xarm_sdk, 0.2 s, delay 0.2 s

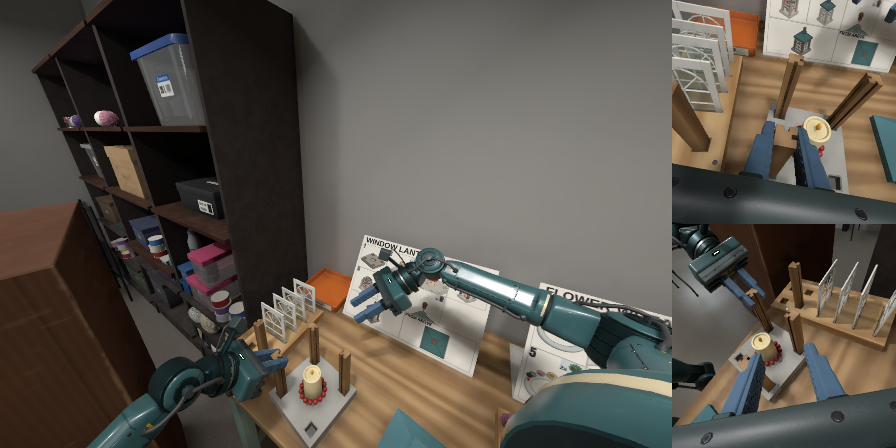R 472 -279 220, 28 77 -58, 94 -34 0, 42. L 489 -80 144, 29 -77 -56, -94 -35 0, 21. Base. Head -26 23. Camera 112 -41 630, 83 -41 -39, -44 -90 0
right.set_servo_cartesian([471.6, -279.5, 220.0, 179.7, -54.8, 70.3])
right.set_gripper_position(327)
left.set_servo_cartesian([488.8, -79.8, 144.1, -179.8, -55.8, -69.6])
left.set_gripper_position(161)
base.move(0.0, 0.0, 0.0)
head.move(-26.4, 22.9)

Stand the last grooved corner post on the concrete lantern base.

right.set_servo_cartesian([471.3, -279.6, 220.1, 179.7, -54.8, 70.3])
left.set_servo_cartesian([488.9, -79.7, 144.4, -179.8, -55.8, -69.5])
left.set_gripper_position(327)
base.move(-0.1, 0.1, 0.0)
